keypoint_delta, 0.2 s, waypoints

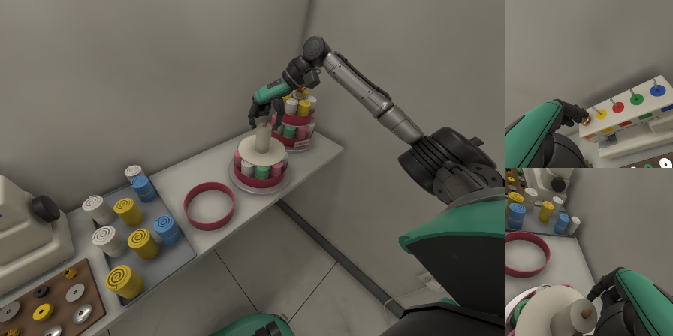R 52 316 486, 1 100 -2, -100 1 10, 31, tips 15 15 124, 15 77 125, 7 45 63, -10 42 56, -22 42 51. L -502 173 18, 0 100 1, 81 1 -58, 96, tips 15 12 123, 21 -106 124, 4 -106 125, -13 -107 122, -28 -104 102. Base. Head -24 39. Camera 513, 4 72 70, 100 -5 0

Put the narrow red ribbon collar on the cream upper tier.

R500480499504501500495501501t500497500i500503500m500498507r500498506l500499503 L500500500 B500500500
